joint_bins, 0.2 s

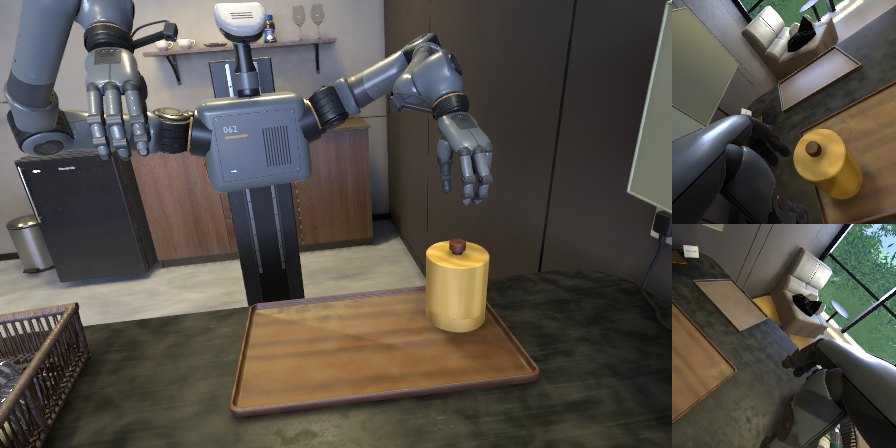R joints 77 72 -33 92 -104 97 -148, 570 -214 362, 0 0 -100, 100 0 0, 96, tips 17 -13 122, 29 106 123, 6 107 125, -18 107 121. L joints 115 87 -112 111 83 -50 51, 635 293 220, 1 0 -100, -100 -1 -1, 60, tips 17 -8 124, 27 -84 125, 6 -84 125, -13 -40 67. Torso joints 546. Camera 1235 -99 453, -89 24 -38, 29 95 -7

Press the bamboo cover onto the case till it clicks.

done
